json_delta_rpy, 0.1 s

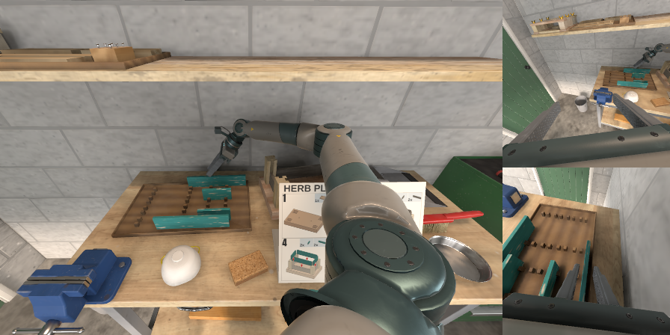R 717 -471 977, 44 44 -79, 70 -71 -1, 34. L 331 328 1397, 76 -34 -55, -42 -91 -2, 128. Base. Head -49 35. Camera 112 -67 1489, 54 -61 -57, -75 -66 0

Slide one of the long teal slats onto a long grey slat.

{"right": {"position": {"x": -0.5, "y": -0.3, "z": -7.1}, "rotation": {"roll": -0.3, "pitch": 0.0, "yaw": 0.0}}}
